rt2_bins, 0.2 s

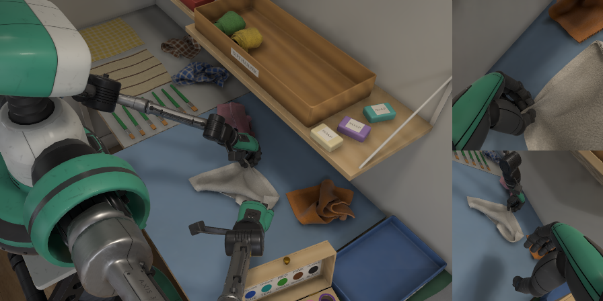R 333 -232 193, 13 12 -98, 73 66 17, 52, tips 15 13 124, 21 80 125, 4 81 125, -13 81 121, -28 83 109. L 547 45 15, 1 0 -100, -97 23 -1, 4, tips 16 -42 122, 21 -60 124, 4 -62 124, -12 -58 122, -27 -60 110. Base. Camera -26 -653 1092, 38 55 -75, 83 -56 1

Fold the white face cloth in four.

0 128 128 128 128 128 128 117 128 128 128 128 128 128 128 128 128 128 128 128 128 128 128 128 128 128 128 128 128 255 128 127 128 128 129 128 128 130 128 128 129 128 128 129 128 128 128 128
